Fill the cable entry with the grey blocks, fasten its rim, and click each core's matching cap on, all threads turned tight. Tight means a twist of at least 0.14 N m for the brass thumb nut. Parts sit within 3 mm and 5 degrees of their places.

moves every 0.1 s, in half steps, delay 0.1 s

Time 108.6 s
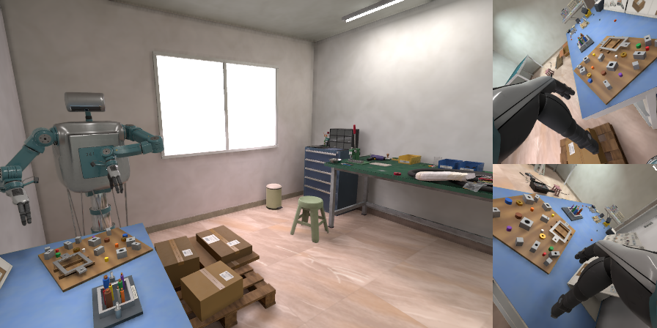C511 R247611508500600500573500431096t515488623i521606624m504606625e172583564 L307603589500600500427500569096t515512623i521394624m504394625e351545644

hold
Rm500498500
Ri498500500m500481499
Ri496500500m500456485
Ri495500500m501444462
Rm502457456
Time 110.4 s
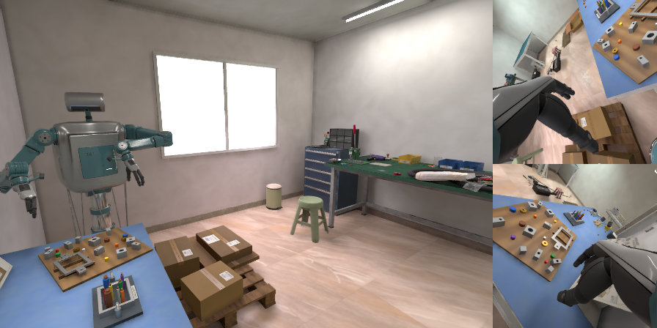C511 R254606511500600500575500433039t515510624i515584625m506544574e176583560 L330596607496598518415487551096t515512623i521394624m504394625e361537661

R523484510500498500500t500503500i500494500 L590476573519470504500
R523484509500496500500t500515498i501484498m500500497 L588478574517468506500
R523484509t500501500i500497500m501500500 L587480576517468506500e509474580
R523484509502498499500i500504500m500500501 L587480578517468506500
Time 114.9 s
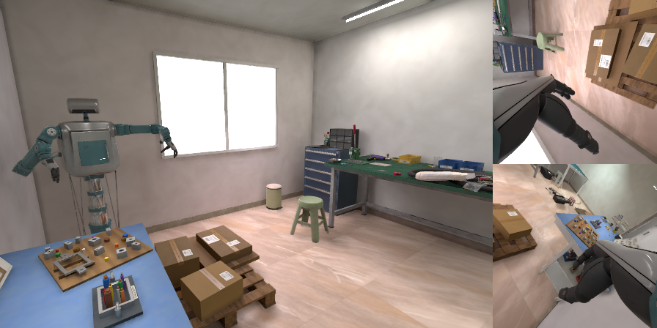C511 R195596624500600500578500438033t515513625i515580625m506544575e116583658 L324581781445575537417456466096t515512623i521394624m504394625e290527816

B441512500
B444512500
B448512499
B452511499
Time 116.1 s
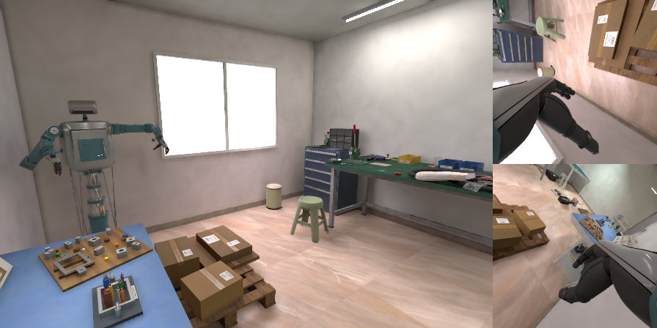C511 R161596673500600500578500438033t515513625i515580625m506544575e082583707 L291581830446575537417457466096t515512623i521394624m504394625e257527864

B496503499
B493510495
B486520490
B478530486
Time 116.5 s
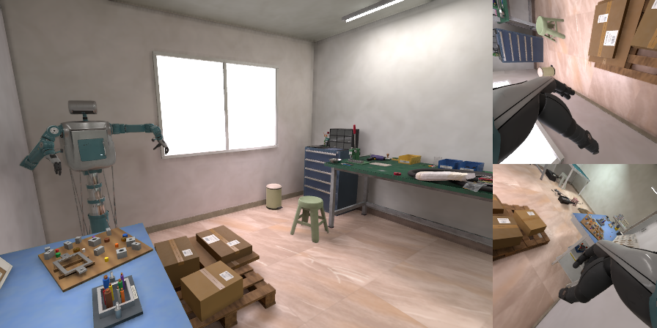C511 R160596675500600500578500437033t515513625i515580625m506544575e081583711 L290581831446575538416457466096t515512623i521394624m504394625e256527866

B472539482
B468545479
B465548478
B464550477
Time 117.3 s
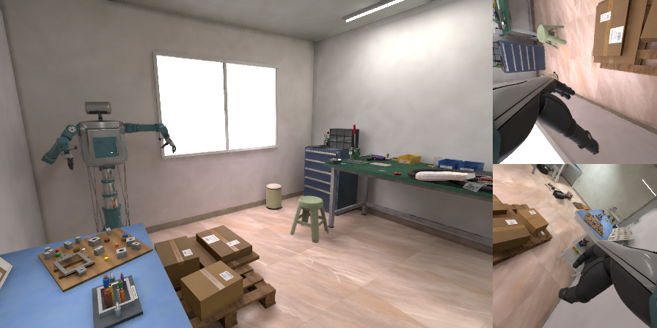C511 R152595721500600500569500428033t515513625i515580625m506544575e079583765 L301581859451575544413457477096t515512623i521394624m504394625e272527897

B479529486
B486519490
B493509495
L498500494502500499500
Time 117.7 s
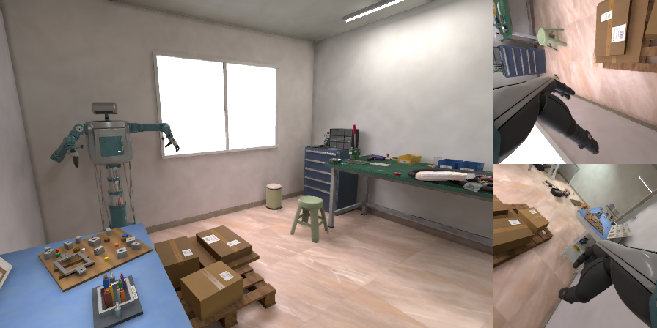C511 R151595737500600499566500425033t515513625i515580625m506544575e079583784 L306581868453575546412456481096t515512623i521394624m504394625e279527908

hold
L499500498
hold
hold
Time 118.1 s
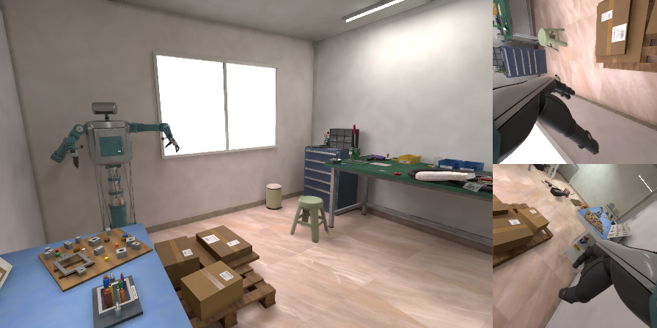C511 R151596736500600500566500425033t515513625i515580625m506544575e079583784 L306581867453575547412457481096t515512623i521394624m504394625e279527908

hold
hold
hold
B500502500
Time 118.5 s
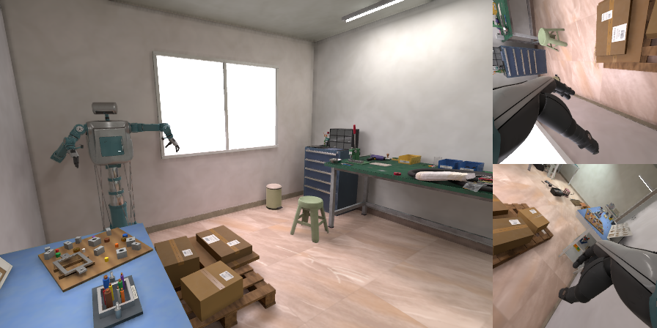C511 R151596736500600500566500425033t515513625i515580625m506544575e079583784 L306581868453575547412457481096t515512623i521394624m504394625e279527908

B501507500
B501512500
B501516499
B501520499
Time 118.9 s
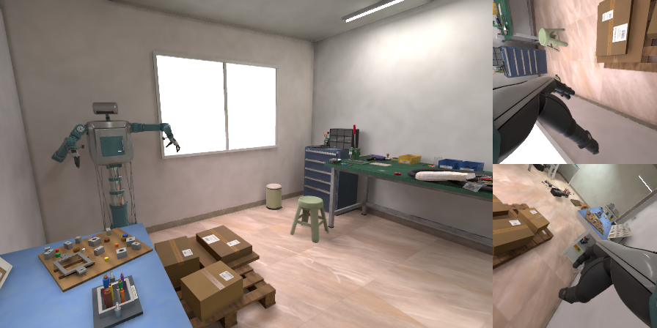C511 R153596738500600500566500425033t515513625i515580625m506544575e082583786 L308581869453575547412457481096t515512623i521394624m504394625e281527909

B501524499
B501529499
B502533499
B502536499
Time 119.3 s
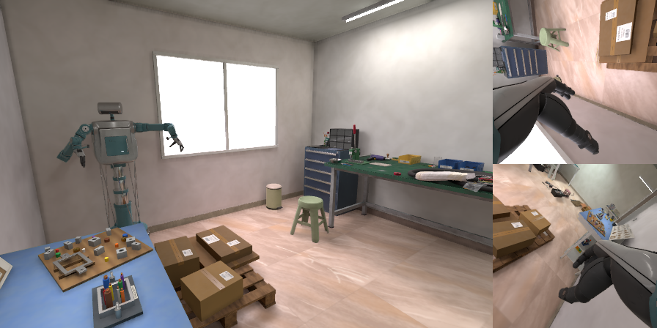C511 R162596744500600500565500424033t515513625i515580625m506544575e090583792 L317581874453575547412457481096t515512623i521394624m504394625e290527914

B502540498
B502544498
B503548498
B503551498
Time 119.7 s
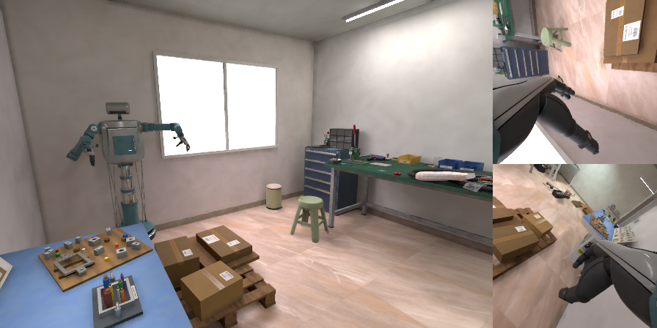C511 R176596753500600500565500424033t515513625i515580625m506544575e105583802 L332581883454575547412457482096t515512623i521394624m504394625e305527924

B503554498
B503556498
B503559498
B503562498
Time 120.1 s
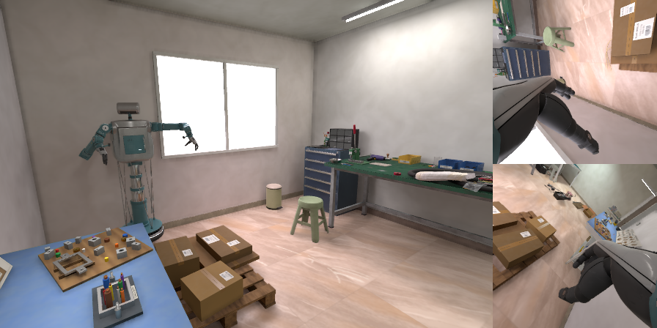C511 R196596766500600500565500424033t515513625i515580625m506544575e125583815 L353581895454575547412457482096t515512623i521394624m504394625e326527936

B504564497
B504566497
B504568497
B504570497
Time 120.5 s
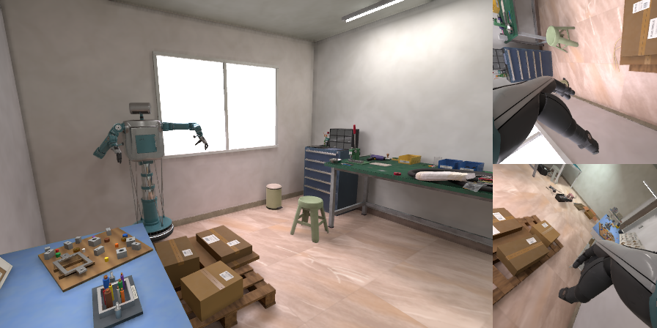C511 R219596782500600500564500423033t515513625i515580625m506544575e148583831 L377581909454575548411457483096t515512623i521394624m504394625e351527950

B504571497
B504571498
B504572498
B504573497
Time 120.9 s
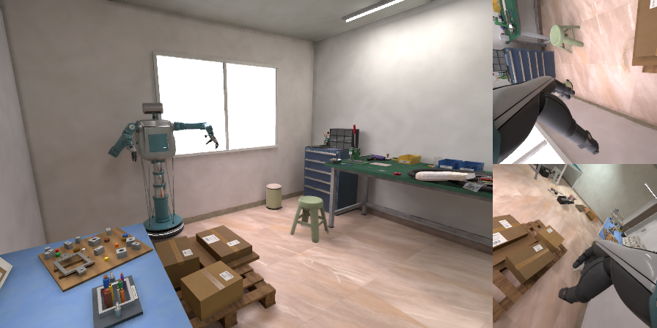C511 R245596798500600500563500423033t515513625i515580625m506544575e175583848 L404581925455575548411457484096t515512623i521394624m504394625e378527965

B504573497
B504573497
B504573497
B504572497
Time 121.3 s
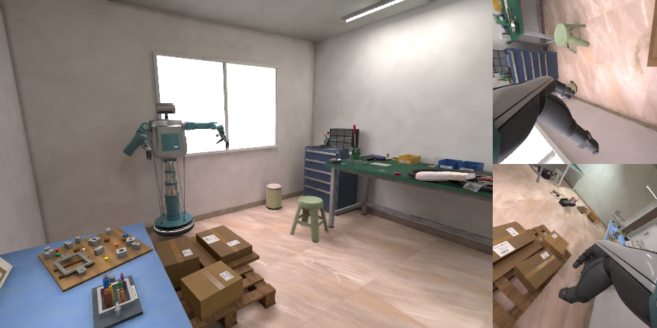C511 R272596815500600500563500422033t515513625i515580625m506544575e202583866 L432581940455575549411457485096t515512623i521394624m504394625e406527981

B504571497
B504570497
B503568498
B503566498
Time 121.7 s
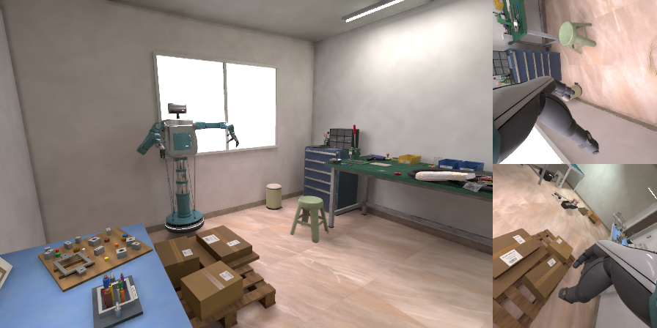C511 R299596832500600500562500421033t515513625i515580625m506544575e229583883 L460581955456575549411457485096t515512623i521394624m504394625e434527996

B504565497
B504563497
B503560498
B503557498
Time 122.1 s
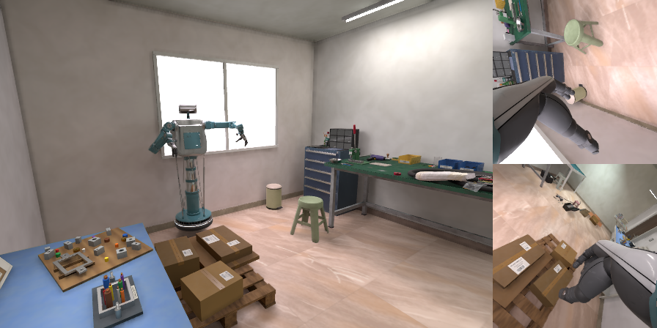C511 R323596846500600500561500421033t515513625i515580625m506544575e254583898 L485581969456575549411457486096t515512623i521394624m504394625e460527999

B503555498
B503552498
B503548498
B502545498
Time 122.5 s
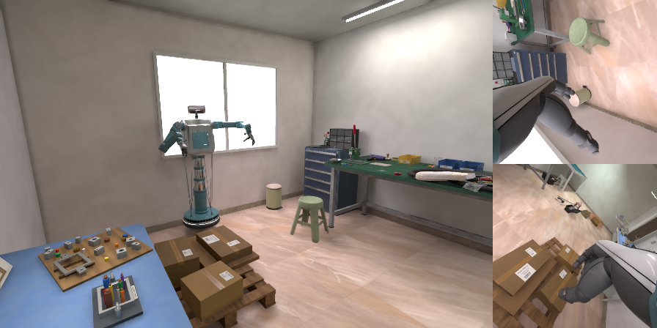C511 R344596859500600500561500421033t515513625i515580625m506544575e275583911 L507581980456575550411457487096t515512623i521394624m504394625e482527999

B502542499
B502538499
B502533499
B502529498
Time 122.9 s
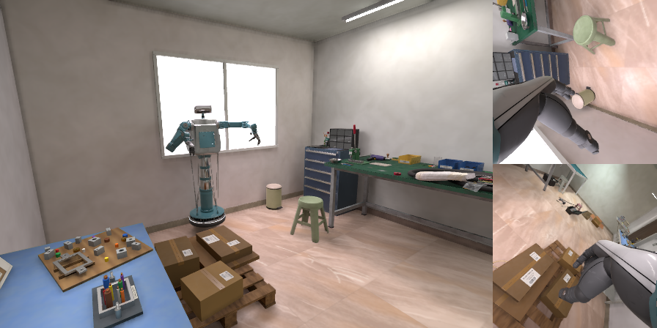C511 R360596868500600500560500420033t515513625i515580625m506544575e291583921 L523581989456575550411457487096t515512623i521394624m504394625e499527999

B501526499
B501522499
B501517499
B501512499
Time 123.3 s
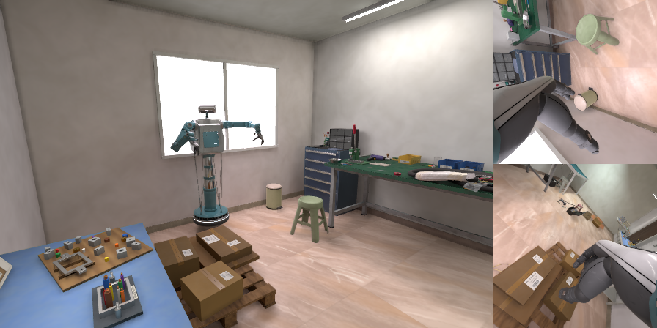C511 R369596874500600500560500420033t515513625i515580625m506544575e301583927 L534581994457575550411457487096t515512623i521394624m504394625e509527999

B500508500
B500504500
B502503500
B507507500
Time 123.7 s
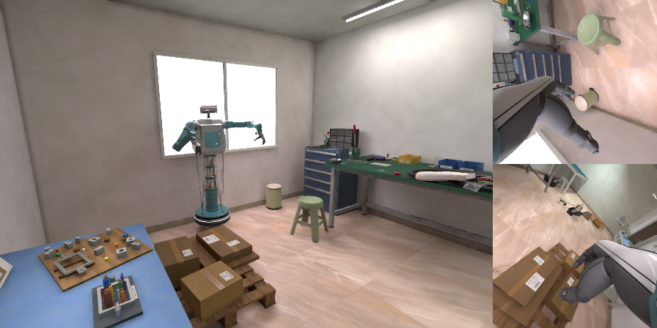C511 R373596876500600500560500420033t515513625i515580625m506544575e305583929 L537581995457575550411457488096t515512623i521394624m504394625e512527999

B513514500
B520521500
B525527500
B530532500
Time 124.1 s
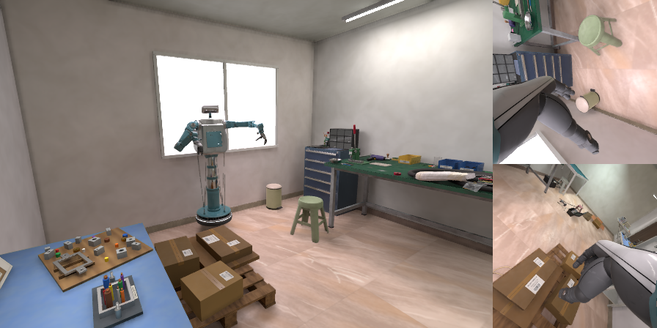C511 R380596874500600500560500420033t515513625i515580625m506544575e312583927 L544581994457575550411457488096t515512623i521394624m504394625e520527999

B535536500
B539540500
B542544500
B544546499
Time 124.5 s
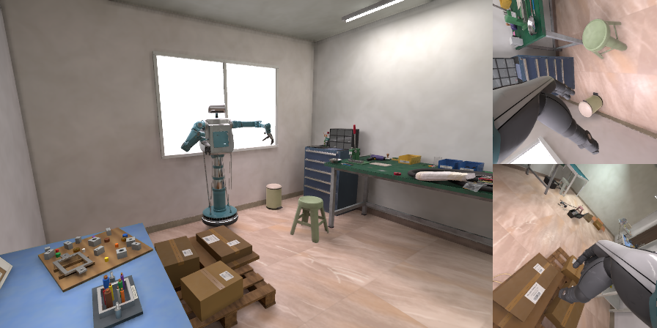C511 R401596870500600500560500420033t515513625i515580625m506544575e334583923 L566581989457575550411457488096t515512623i521394624m504394625e542527999

B545548499
B546549500
B546549500
B546547500
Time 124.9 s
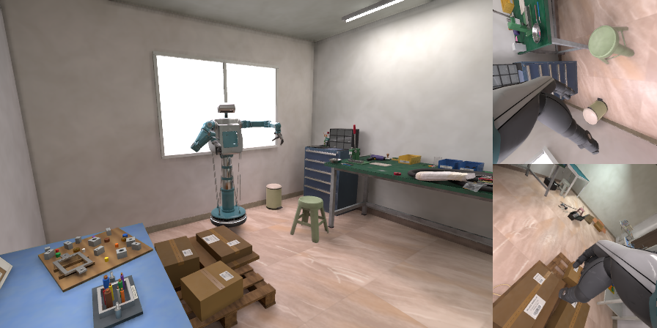C511 R430596864500600500560500420033t515513625i515580625m506544575e362583917 L595581983457575550411457488096t515512623i521394624m504394625e571527999

B544545500
B541543500
B537540499
B533535499
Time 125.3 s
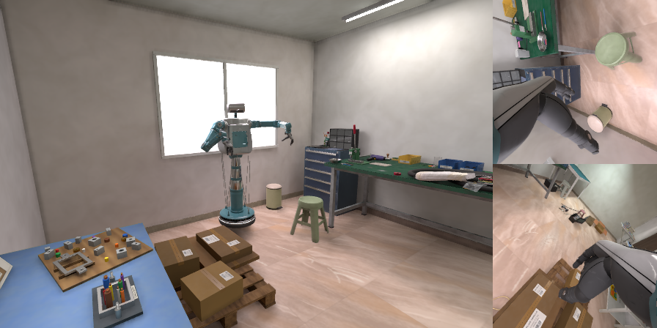C511 R459596858500600500560500420033t515513625i515580625m506544575e390583911 L623581977457575550411457488096t515512623i521394624m504394625e598527999

B529530500
B524525500
B518519500
B512512500
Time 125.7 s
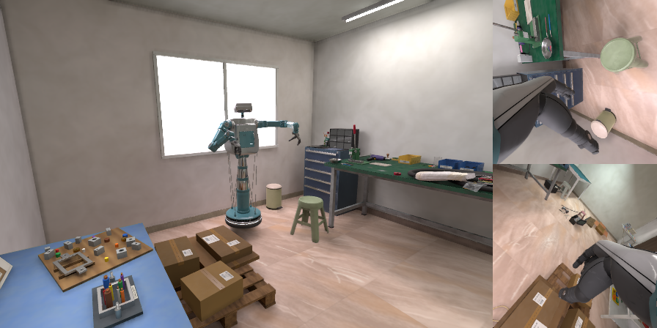C511 R477596854500600500560500420033t515513625i515580625m506544575e409583907 L642581973457575550411457488096t515512623i521394624m504394625e617527999

B506506500
B503502500
B504501499
B507502498
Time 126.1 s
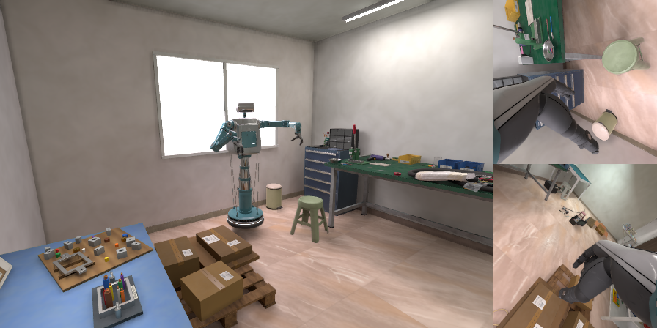C511 R482596853500600500560500420033t515513625i515580625m506544575e414583906 L647581972457575550411457488096t515512623i521394624m504394625e622527999

B512503497
B517505496
B521506494
B524507493
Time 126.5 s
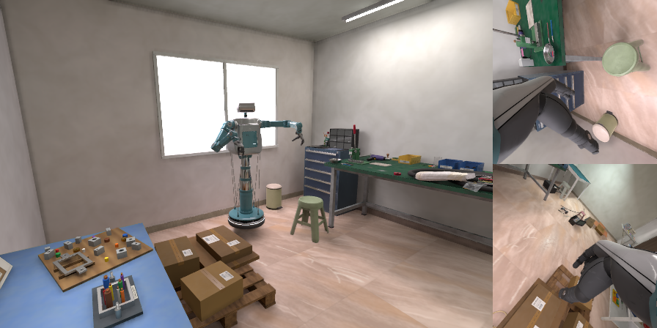C511 R484596849500600500559500419033t515513625i515580625m506544575e417583903 L650581967457575550410457489096t515512623i521394624m504394625e626527999

B528508493
B532509492
B535509491
B538510490
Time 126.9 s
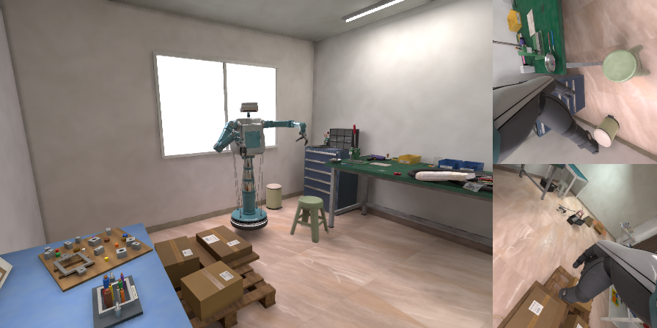C511 R491596841500600500557500418033t515513625i515580625m506544575e425583896 L659581955459575551410457491096t515512623i521394624m504394625e636527997

B541511489
B545512488
B548513487
B551513487
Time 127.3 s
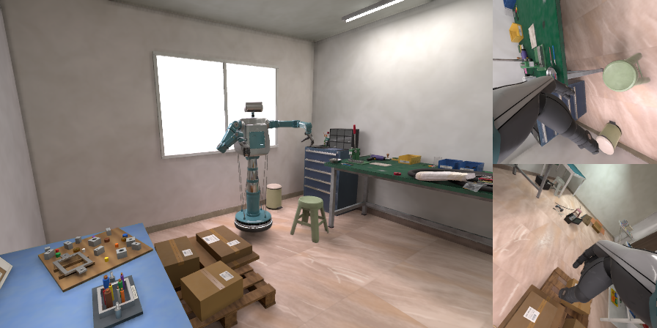C511 R499596828500600500554500416033t515513625i515580625m506544575e435583885 L671581936460575553410457494096t515512623i521394624m504394625e650527979

B554514486
B556515485
B558516484
B561516484
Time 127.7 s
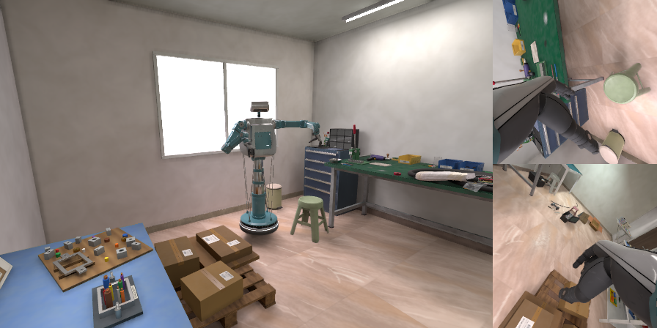C511 R510596810500600500551500414033t515513625i515580625m506544575e449583871 L687581911463575555410457498096t515512623i521394624m504394625e668527955

B563516484
B564517483
B566517483
B568518482
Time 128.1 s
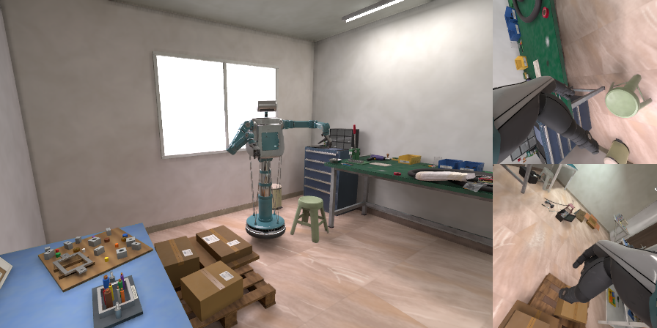C511 R522596789500600500546500411033t515513625i515580625m506544575e464583853 L704581880466575557410457502096t515512623i521394624m504394625e687527926

B569518482
B569518482
B570518482
B571518481
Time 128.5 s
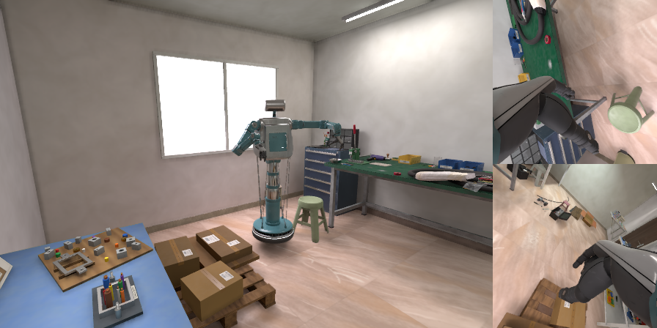C511 R534596766500600500541500409033t515513625i515580625m506544575e479583832 L721581846469575558410457507096t515512623i521394624m504394625e706527892

B571519481
B571519481
B571518481
B571518482
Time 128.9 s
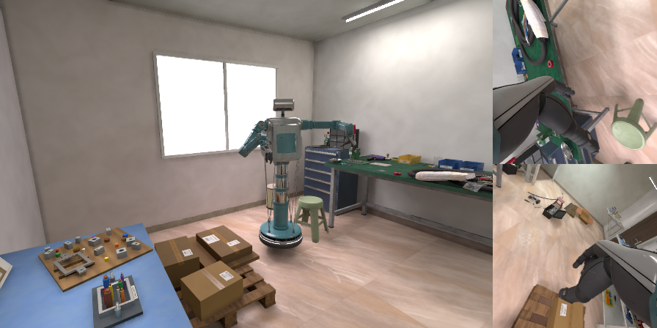C511 R545596740500600500536500407033t515513625i515580625m506544575e494583810 L736581810472575560411457513096t515512623i521394624m504394625e724527857

B570518482
B569518482
B567518482
B566518483
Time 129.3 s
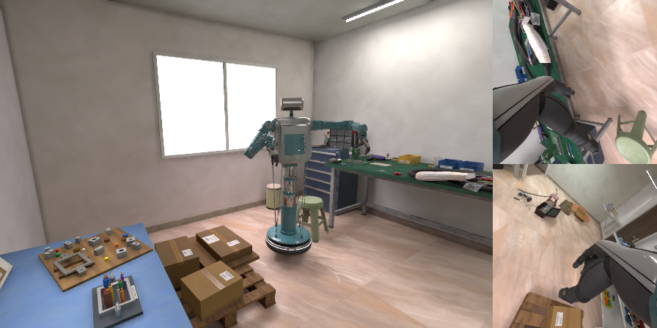C511 R554596715500600500530500405033t515513625i515580625m506544575e507583788 L748581773476575562412457518096t515512623i521394624m504394625e739527821

B565517483
B563516483
B561516484
B559516485
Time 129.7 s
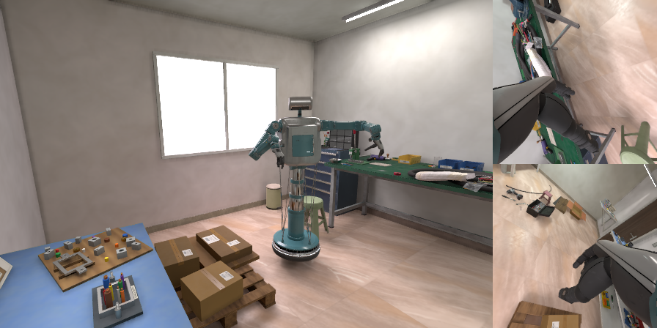C511 R561596691500600500525500403033t515513625i515580625m506544575e518583766 L758581739479575563413457523096t515512623i521394624m504394625e752527787

B557515485
B554514485
B551514486
B549513487
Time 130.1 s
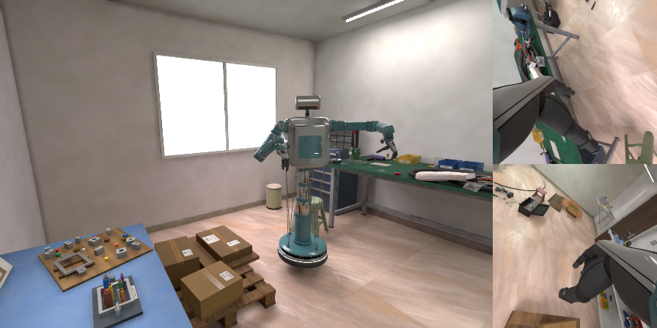C511 R566596669500600500520500402033t515513625i515580625m506544575e527583747 L766581708482575564414457527096t515512623i521394624m504394625e761527756

B546512488
B542511489
B539510490
B536510491
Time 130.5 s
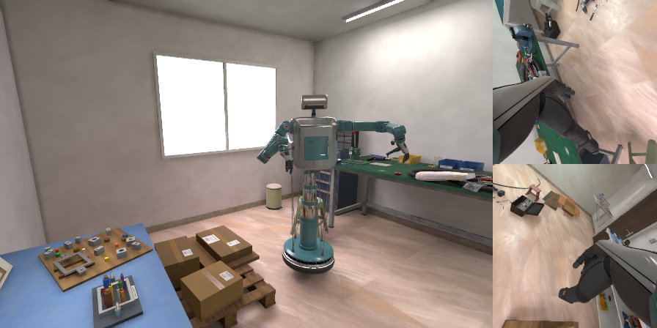C511 R569596652500600500517500401033t515513625i515580625m506544575e533583731 L770581683485575564415457530096t515512623i521394624m504394625e768527731

B532509492
B528508492
B524507493
B521506495
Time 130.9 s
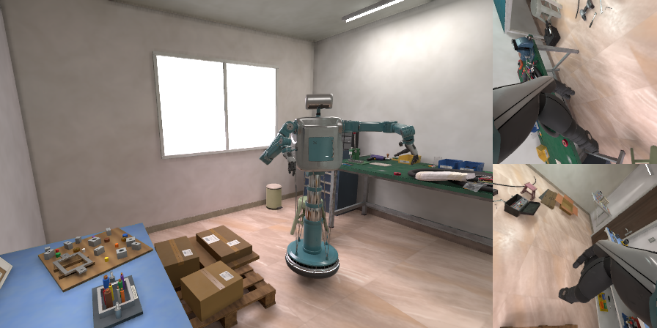C511 R572596639500600500514500401033t515513625i515580625m506544575e537583719 L773581665486575565416457532096t515512623i521394624m504394625e772527713

B517504496
B513503496
B509502497
B505502499
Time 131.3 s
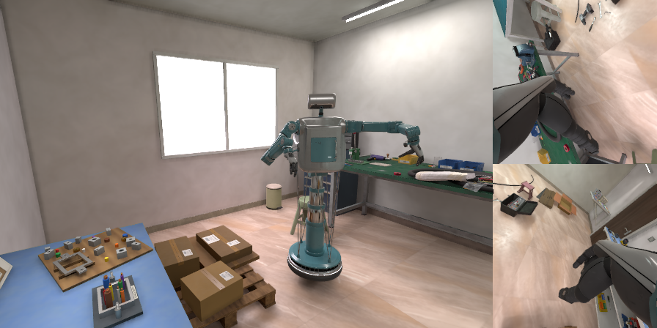C511 R572596633500600500513500401033t515513625i515580625m506544575e540583713 L774581655487575565416457533096t515512623i521394624m504394625e774527704

B503501500
B506500497
B512500494
B520500490
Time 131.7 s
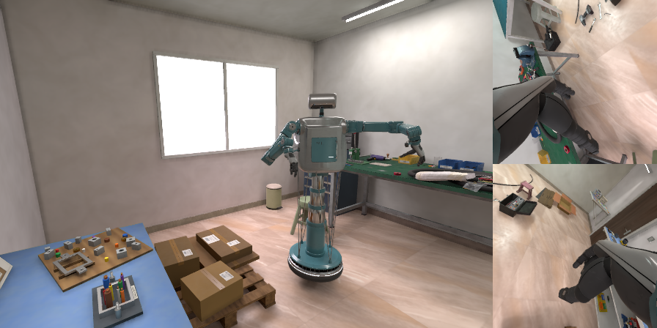C511 R572595631500600500512500401033t515513625i515580625m506544575e540583711 L774581653487575565416457534096t515512623i521394624m504394625e774527701

B528501487
B536501483
B542500480
B547500478
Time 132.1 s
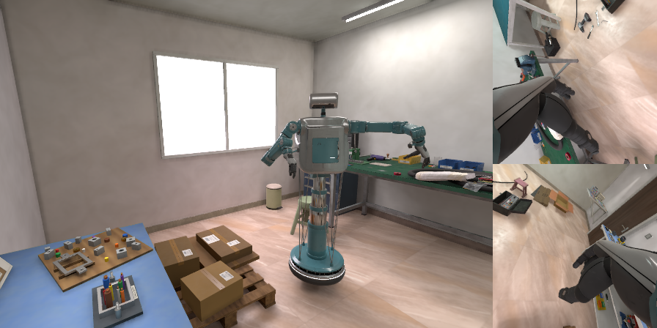C511 R569595623500600500508500400033t515513625i515580625m506544575e539583704 L771581636490575565418457537096t515512623i521394624m504394625e773527684

B552500475
B557500473
B561500471
B565500469
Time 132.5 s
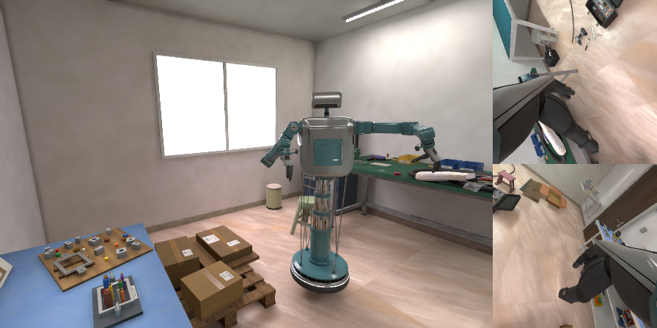C511 R560595606500600500500500400033t515513625i515580625m506544575e537583689 L763581604495575566421457543096t515512623i521394624m504394625e768527651

B567500468
B568500467
B569500467
B569500467
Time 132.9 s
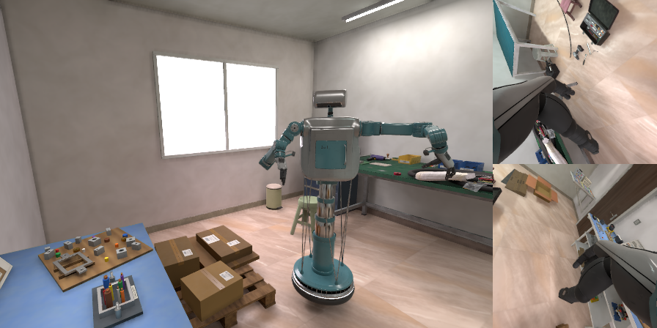C511 R547596585500600500490500400033t515513625i515580625m506544575e533583670 L749581562502575566426457551096t515512623i521394624m504394625e759527610

B569500467
B567500468
B564500469
B561500470
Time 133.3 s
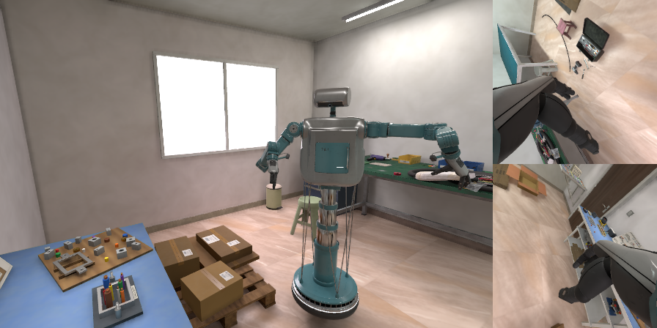C511 R532596565500600500480500402033t515513625i515580625m506544575e527583651 L731581522509575566431457558096t515512623i521394624m504394625e746527568

B558500472
B553500475
B547500478
B541500480
